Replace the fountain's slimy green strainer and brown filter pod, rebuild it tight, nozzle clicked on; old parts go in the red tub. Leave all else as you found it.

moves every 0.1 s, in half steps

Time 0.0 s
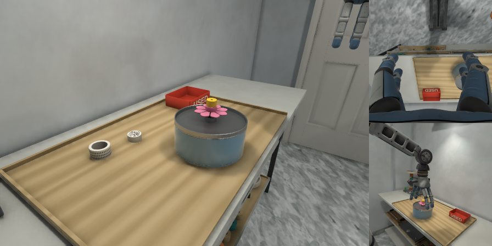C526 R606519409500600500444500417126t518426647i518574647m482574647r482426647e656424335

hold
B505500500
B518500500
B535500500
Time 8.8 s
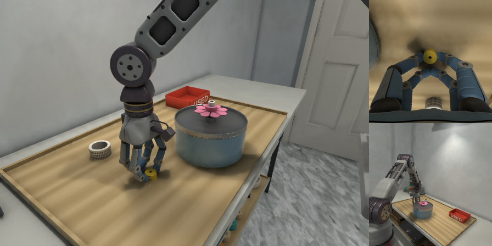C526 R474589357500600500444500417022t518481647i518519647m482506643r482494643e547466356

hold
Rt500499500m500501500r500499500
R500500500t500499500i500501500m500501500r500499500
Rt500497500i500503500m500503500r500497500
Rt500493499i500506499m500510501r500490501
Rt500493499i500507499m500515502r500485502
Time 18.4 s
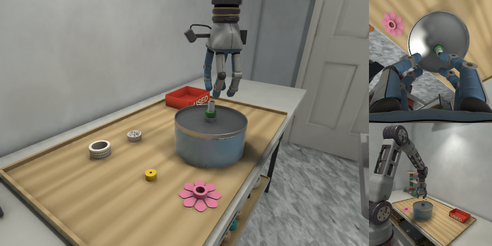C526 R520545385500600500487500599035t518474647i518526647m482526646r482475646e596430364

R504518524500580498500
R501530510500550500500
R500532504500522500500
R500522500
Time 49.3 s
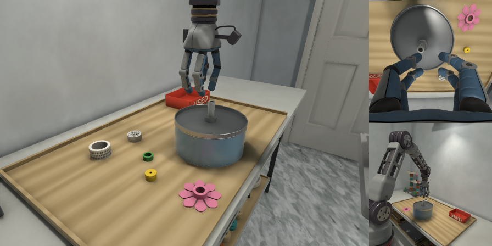C526 R508546387500600500444500417032t518476647i518524646m482524646r482476646e587434366

R553500513
R533520509
R514532503
R506530501
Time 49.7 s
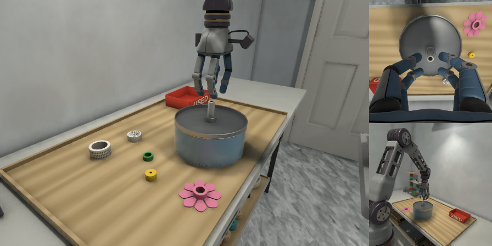C526 R516549389500600500444500417032t518476647i518524646m482524646r482476646e591433366

R502522500
hold
hold
hold
R500514500
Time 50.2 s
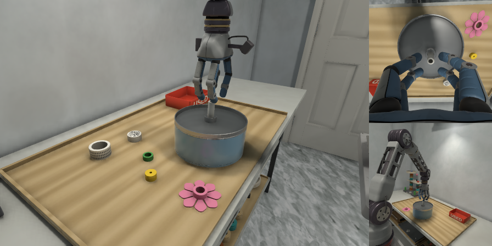C526 R516551389500600500444500417032t518476647i518524646m482524646r482476646e590433367

R498530500t500502500i500499500m500499500r500501500
R498554500t500505500i500495500m500496500r500504500
R500568500t500505500
R502564500t500505500i500495500m500496500r500504500
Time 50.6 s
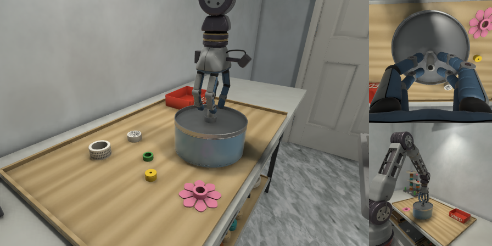C526 R516560389500600500444500417025t518480647i518521646m482521646r482479646e584436368

R500542502t500505500i500495500m500496500r500504500
R500520500t500505500i500495500m500496500r500504500
R500508500t500505500i500495500m500496500r500504500
Rt500505500i500495500m500496500r500504500
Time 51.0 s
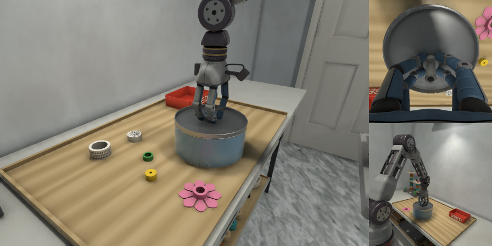C526 R516566389500600500444500417014t518485647i518516647m482517646r482483646e581438369

Rt500501500i500495500m500496500r500504500
Rt500499500i500500499m500495500r500504501
Ri500501499m500501500r500504500
Rt500505498i500494498m500496498r500503498
Rt500509496i500489496m500491496r500508496
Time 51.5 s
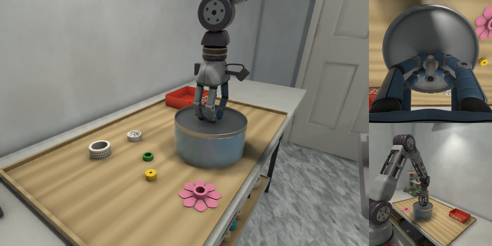C526 R516566389500600500444500417014t518485647i518515646m482515647r482486647e581438369

Rt500509497i500488496
Ri500490497
Rt500507498
R500492500
R500480500
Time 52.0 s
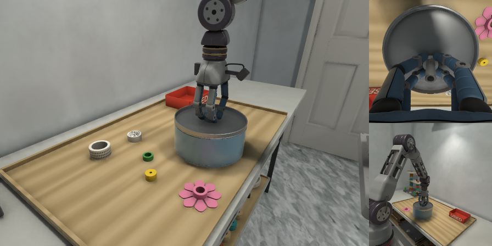C526 R516565389500600500444500417009t519488646i518513647m482514646r482487646e581438369

R500462500
R500446500
R500434500i500490496m500491497r500508497
R500432500t499507497i500489495m500490496r500510496
